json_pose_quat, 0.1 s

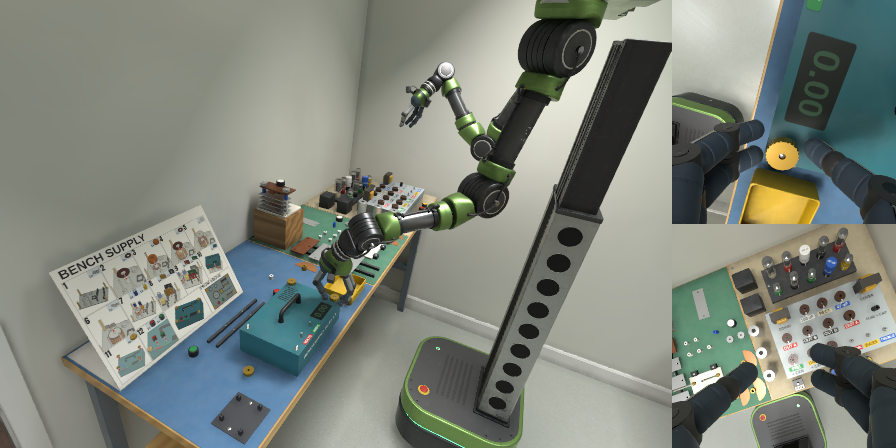R 534 -266 1243, 37 -4 -93, -26 -96 -6, 42, tips 0 -30 145, 12 29 147, -12 29 146. L 437 535 896, -4 -1 -100, 98 20 -4, 32, tips 0 25 145, 12 -24 147, -12 -24 147. Base. Camera 111 1299 1556, 36 -81 -46, -89 -45 9
{"right": {"position": [0.534, -0.266, 1.243], "rotation": [0.006, -0.973, 0.133, -0.190], "gripper": 0.042, "thumb": [0.000, -0.030, 0.145], "index": [0.012, 0.029, 0.147], "middle": [-0.012, 0.029, 0.146]}, "left": {"position": [0.437, 0.535, 0.896], "rotation": [0.010, -0.633, -0.774, 0.015], "gripper": 0.032, "thumb": [0.000, 0.025, 0.145], "index": [0.012, -0.024, 0.147], "middle": [-0.012, -0.024, 0.147]}, "base": [0.000, 0.000, 0.000]}

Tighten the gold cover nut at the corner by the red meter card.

{"left": {"position": [0.439, 0.529, 0.895], "rotation": [0.015, -0.633, -0.774, 0.012], "gripper": 0.033, "index": [0.012, -0.025, 0.146]}}
